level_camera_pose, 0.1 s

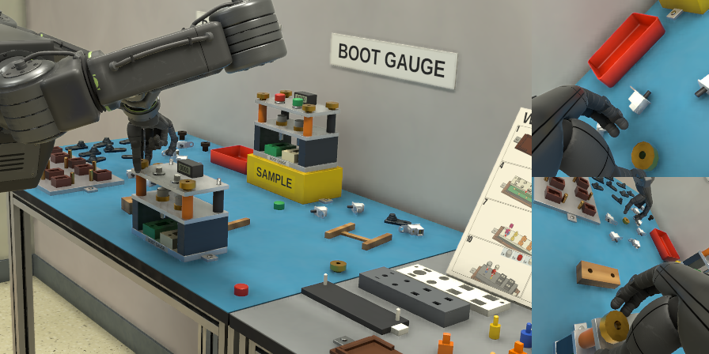R -213 412 1562, 0 100 0, 9 0 100, 40, tips 12 10 105, 20 62 105, 6 63 105, -8 34 56, -18 33 50. L -232 507 2018, 1 100 0, -82 0 -58, 42, tips 12 -12 104, 19 -66 105, 5 -67 105, -8 -34 55, -18 -33 50. Base. Camera 549, 1 27 96, 100 -4 0
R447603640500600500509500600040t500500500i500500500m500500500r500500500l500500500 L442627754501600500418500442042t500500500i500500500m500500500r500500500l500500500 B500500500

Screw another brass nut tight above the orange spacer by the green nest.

R447603640500600500509500600034t501505499 L442627754500600500418500443042l499500500
